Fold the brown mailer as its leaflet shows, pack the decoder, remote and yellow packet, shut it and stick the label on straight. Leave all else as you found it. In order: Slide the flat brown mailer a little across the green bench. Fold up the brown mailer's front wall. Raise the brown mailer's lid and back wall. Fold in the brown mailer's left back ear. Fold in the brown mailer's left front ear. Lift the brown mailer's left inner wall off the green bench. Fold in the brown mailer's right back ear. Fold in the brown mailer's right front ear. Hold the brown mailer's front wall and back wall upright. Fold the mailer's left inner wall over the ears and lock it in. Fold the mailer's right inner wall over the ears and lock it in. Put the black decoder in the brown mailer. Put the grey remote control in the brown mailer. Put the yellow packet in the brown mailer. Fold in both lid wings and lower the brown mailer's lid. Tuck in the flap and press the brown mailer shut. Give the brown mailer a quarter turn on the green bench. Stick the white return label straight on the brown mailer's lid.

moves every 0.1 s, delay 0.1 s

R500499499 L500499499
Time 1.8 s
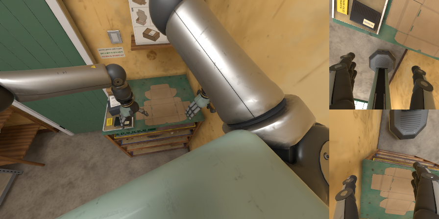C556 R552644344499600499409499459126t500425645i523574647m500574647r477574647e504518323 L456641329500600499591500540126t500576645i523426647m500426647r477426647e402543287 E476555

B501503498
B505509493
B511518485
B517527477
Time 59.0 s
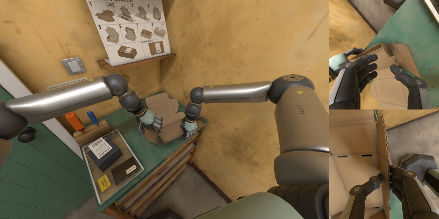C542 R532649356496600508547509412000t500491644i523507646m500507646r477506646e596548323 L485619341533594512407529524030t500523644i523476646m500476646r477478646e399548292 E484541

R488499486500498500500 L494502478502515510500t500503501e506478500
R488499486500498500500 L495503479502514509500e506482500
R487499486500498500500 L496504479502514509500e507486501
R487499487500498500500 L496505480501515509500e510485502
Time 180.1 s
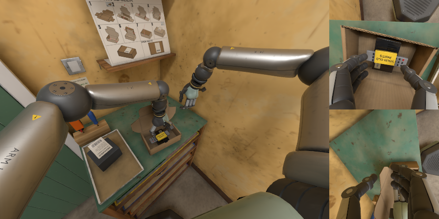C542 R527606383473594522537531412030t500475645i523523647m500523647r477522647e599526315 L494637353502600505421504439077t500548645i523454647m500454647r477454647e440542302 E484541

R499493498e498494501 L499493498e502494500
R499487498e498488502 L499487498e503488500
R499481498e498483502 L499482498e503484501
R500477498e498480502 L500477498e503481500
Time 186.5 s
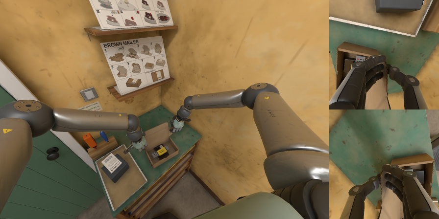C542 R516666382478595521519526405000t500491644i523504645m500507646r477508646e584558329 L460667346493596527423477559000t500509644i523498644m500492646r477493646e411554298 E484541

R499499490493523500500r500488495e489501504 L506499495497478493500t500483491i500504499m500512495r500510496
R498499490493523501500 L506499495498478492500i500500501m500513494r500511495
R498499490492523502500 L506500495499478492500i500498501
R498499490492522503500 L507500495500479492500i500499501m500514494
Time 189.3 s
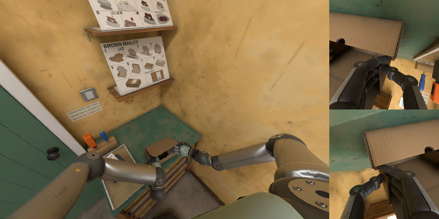C542 R518683359436543564424480438000t500493643i523502644m500508646r477507647e611595302 L477684334478543588408520467000t500506643i523500644m500491647r477494646e431604289 E484541

Rt500513494i500498499m500486493r500488494
Lt500491496m500514494r500509496
Lt500497499i500500499m500505498r500503499
Lt500501500m500499500r500499500
Li500499500
Lt500501500i500498501
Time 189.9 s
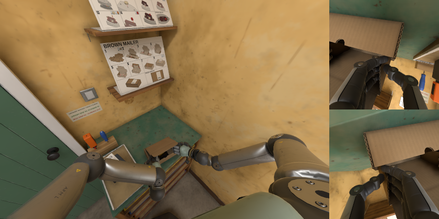C542 R518683359436543564425480438000t500493643i523502644m500508646r477506646e611595302 L477684334478543588408520467000t500507643i523500643m500490647r477492647e431604289 E484541

Li500497501m500499500r500500499
Lt500503500i500495501m500497500r500498500
Lt500507500i500488501m500495499r500493499
Lt500510501i500484502m500496499r500493500
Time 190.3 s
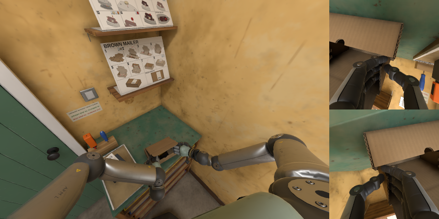C542 R518683359436543564425480438000t500493643i523502644m500508646r477506646e611595302 L477684334478543587408520467006t500510643i523496644m500487647r477490646e431604289 E484541

Lt500510501i500487502r500495500
L500499498t500509501i500494502
L499498492t500510501i500495501m500496500r500496501
L499496484t500509501i500494501m500493501r500493501
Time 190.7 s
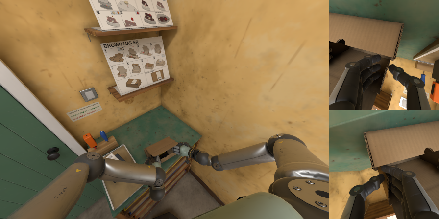C542 R518684359436543563425480438000t500493643i523502644m500508646r477506646e610595301 L477684333478543587408520467020t500521645i523483646m500484646r477484646e430605288 E484541

L502492477t500508500i500491500m500490500r500490500
Rt500512494i500498500m500485492 L504490473499500500500t500508500i500489500m500489500r500488500e481518483
L490490474493502502500t500509500i500488500m500488500r500488500
L472489478487504505500t500511500i500488500m500488500r500488500
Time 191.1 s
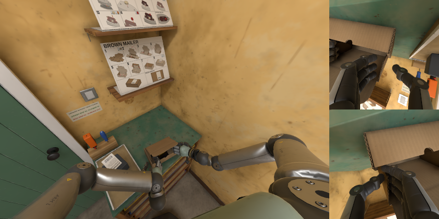C542 R518683359436543563425480438000t500493643i523502645m500508646r477506646e610595302 L476680323478547585407518467041t500531645i523472646m500472647r477472647e419612281 E484541

L460486484481508505500t500512500i500488500m500488500r500488500e441484486
L459482491479510503500t500512500i500488500m500488500r500488500e439468494
L471480501483510500500t500508500i500492500m500492500e457450511
L485483508488509497500e478432530
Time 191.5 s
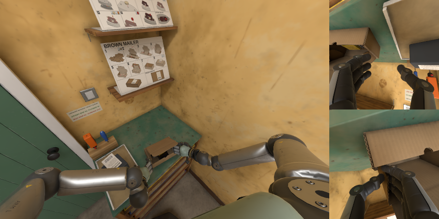C542 R518684360436543563424480438000t500493643i523503645m500508646r477506646e611595302 L462674319487568572403505477066t500543645i523459647m500459647r477459647e397601278 E484541

L490484512490509496500e486420531
Rt500510496r500490495 L492484515490509495500e482427515
Rt500512495i500497498m500484492r500489494 L500481525489512491500e474443495
L510480536489515487500e475459488
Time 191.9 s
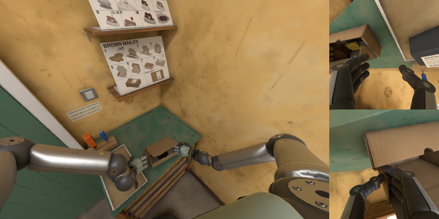C542 R518683359436543563425480438000t500493643i523502645m500508646r477506646e610595301 L459667326502579562401511490069t500544645i523458646m500458647r477457647e388571284 E484541

L518483544491515486500
L524489546493514487500
Rt500509496i500498500m500486493r500491496 L527497544493512489500
Rt500507497i500499500m500487493r500493496 L528505542492510491500
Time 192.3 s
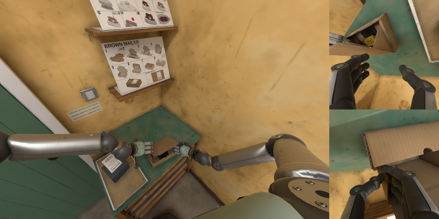C542 R518684359436543563424480438000t500493643i523503645m500508646r477506646e611595302 L470663345529583548405529508069t500545645i523457646m500457647r477457647e387565285 E484541

Rt500509496i500498499m500486493r500491496 L529513539492510494500e535509523
Rt500511495i500497498m500485492r500490495 L526518534492509496500e542510525
Rt500512494i500496498m500484491 L521518525493507499500e539511520
Rt500508496i500498499m500489494r500492496 L513517515494505501500
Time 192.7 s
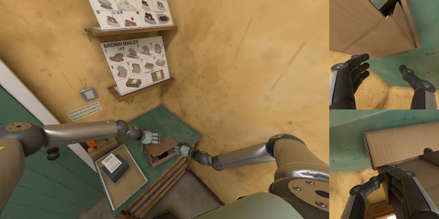C542 R518683359436543563425480438000t500493643i523502644m500508646r477506646e611595301 L481670359539586533408536516069t500545645i523457646m500457647r477457647e403569294 E484541

Rt500502499i500499500m500497499r500498499 L507514505
Rt500499500i500501500m500501500r500501500 L502511497
L501510494
Rt500499500i500502500m500501500 L501509495
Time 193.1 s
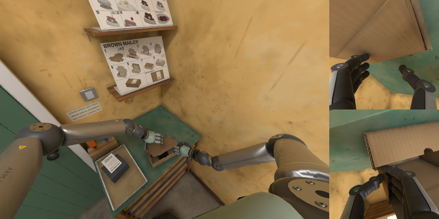C542 R518684359436544563424480438000t500491643i523503645m500510647r477508646e611595301 L484676360540587530408536517069t500545645i523457646m500457647r477457647e407572295 E484541

Rt500499500i500502500r500501500 L501508495
Rt500497500i500504500m500503500r500503500
R500496501t500491501i500511501m500507500r500508500
R501496502t500486501i500518501m500510500r500511500
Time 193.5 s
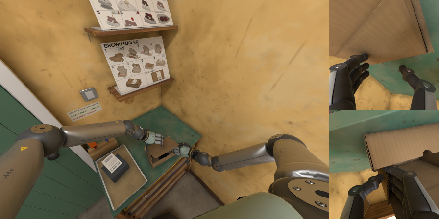C542 R518684359436543563425480438010t500486644i523510645m500514647r477512646e611595301 L484677360540586530409537517069t500545645i523456646m500457647r477457647e407573295 E484541

R502496502t500489501i500519501m500509500r500510500 Li500501502
R503497501t500499501i500510501m500501500r500502501
R506496495t500499501i500504501m500501500r500503501
R510493488t500496501m500504500r500508501 Li500503501
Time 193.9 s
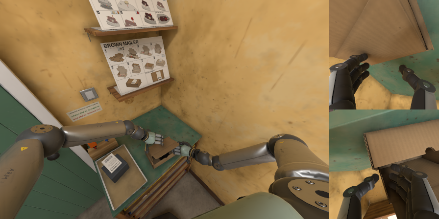C542 R520683359436543564425480438021t500480645i523524646m500518647r477517647e612594300 L484677360540586530409537517069t500545645i523454647m500457647r477457647e407573295 E484541

R515491482500500499500t500495500r500509500 Li500505501
R519490480498500497500i500499500r500508500e516483492 L499502497
R522492485492500492500r500503500 Li500506500
R522493493487501486500r500499500
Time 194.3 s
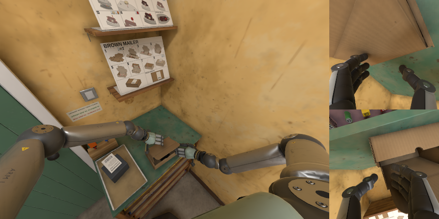C542 R529679352440553560423481439030t500476645i523523647m500523647r477525647e619587297 L484677360540587530408536517069t500545645i523456647m500457647r477457647e407574295 E484541

R522494499484501482500 Li500505500
R522495500483501480500 L498502499500501500500i500505500
R522494500483501480500r500499500 L499506501500506500500
R521494498482501480500 L501510503501511501500
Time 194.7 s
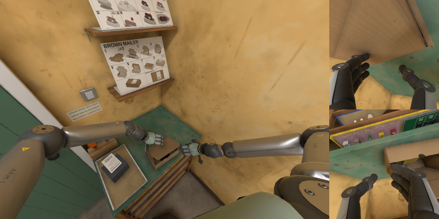C542 R539677352460580545418490444030t500475645i523523647m500523647r477523647e624574296 L485679361542586528410537522069t500545645i523458647m500457647r477457647e408574295 E484541

R517495492481501481500 L501512505501513501500
R510494485481501482500 L501513505500513501500i500503499
R501494475481500484500 L500513504500510501500i500502499
R492495468481500486500e470496534 L499513503501506501500
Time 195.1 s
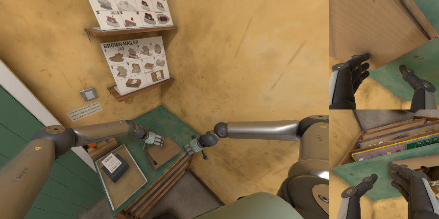C542 R542676345478595524416494447030t500475645i523523647m500523647r477523647e618570304 L485684363546587521414537536069t500545645i523458646m500457647r477457647e414577297 E484541

R482497467483500488500e463499537 L498513501
R473499470485500489500e456504538 L497511500
R463502474488501491500e449508537 L497507499i500504501
R454504479490501493500e443509535 Li500505501
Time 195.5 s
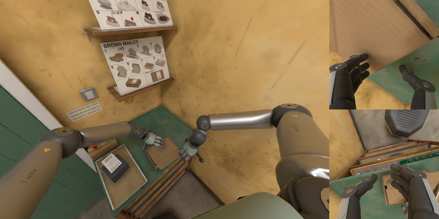C542 R532676333493600503415495448030t500475645i523523647m500523647r477523647e602571319 L485687364546587520415536538069t500545645i523455646m500457647r477457647e417580297 E484541

R450505481491500494500 Li500506501
R453505482492500495500 L499501499i500507501
R461504484494500496500 Li500508500
R473502488496500497500
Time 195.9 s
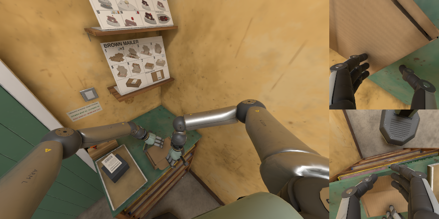C542 R513678325500600491414495449030t500475645i523523647m500523647r477523647e579576329 L486688363546586520415536538069t500545645i523455647m500457647r477457647e418580297 E484541

R486500494498500499500 Li500508500
L499501498500499501500i500508500
Li500508500
L499501499i500508500
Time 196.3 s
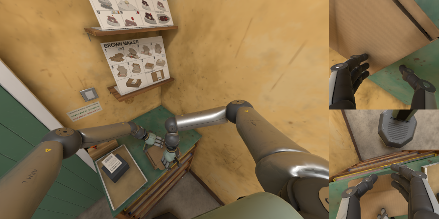C542 R509678324501599489414495449030t500475645i523523647m500523647r477523647e574577330 L485688363546587520415536537069t500545645i523456647m500457647r477457647e417580297 E484541

Li500508500
R499500499
R499500500
hold
hold
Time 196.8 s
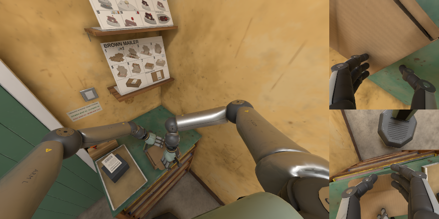C542 R509679324501599489414495449030t500475645i523523647m500523647r477523647e574577330 L486688363546587520415536537069t500545645i523457647m500457647r477457647e418580297 E484541

R500501499500499500500 L498501498501499501500
R504510500500497500500 L497501496501493501500
R508520500500496500500 L496501494501486500500
R508523499500496500500 L496501493501484500500
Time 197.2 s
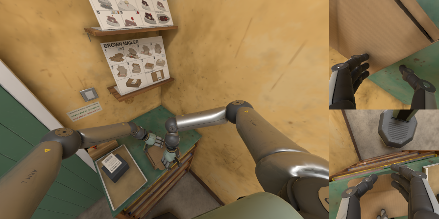C542 R511682325501599489416495447030t500475645i523523647m500523647r477523647e575579329 L485688363544587523412536532069t500545645i523458647m500457647r477457647e414580296 E484541

R505522499500497500500 L496500492501483501500e491502496
R502520499 L497500492500483501500
R502522499 L497501492500483500500i500503500
R502522499 L497501493500484500500i500502500
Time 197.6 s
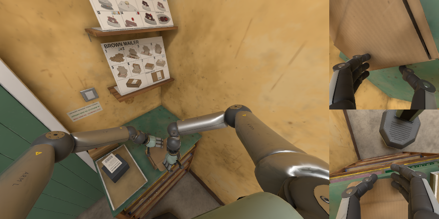C542 R512691325501599489418495444030t500475645i523523647m500523647r477523646e574584329 L484688360537587533407536509069t500545645i523461647m500457647r477457647e410582294 E484541

R501520500 L497502493500485500500i500500499
R499509501 L497500495500490497500i500499500
R497497502 L498499496500497494500
R495490503e496492504 L499498495500501491500i500497501
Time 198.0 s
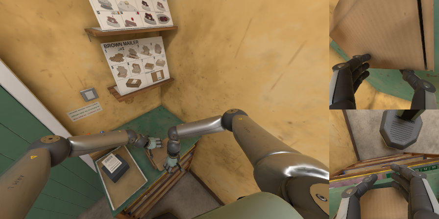C542 R513697324502599488418495444030t500475645i523523647m500523647r477523647e573586327 L482688359535585540409540493070t500545645i523461646m500457647r477457647e406584291 E484541

R494488504 L499497495500501490500i500497500
R494487505 L498497495499501490500t500499500i500497500
R494486506 L499498495499501489500t500498500
R494486506 L500498495499500489500t500497500e490506492
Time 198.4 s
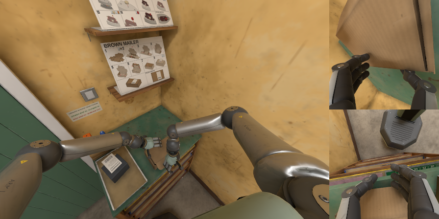C542 R512692326502599488418495443030t500475645i523523647m500523647r477522647e572583329 L481686359547579539415553494072t500547645i523458647m500457647r477457647e400586287 E484541

R494487506r500502501 L500498495499500489500t500496500e491506492
R493487507 L499497495499500486500e490511489
R491487509r500502500 L498497495500500484500t500495500
R491489510 L499498495500500488500
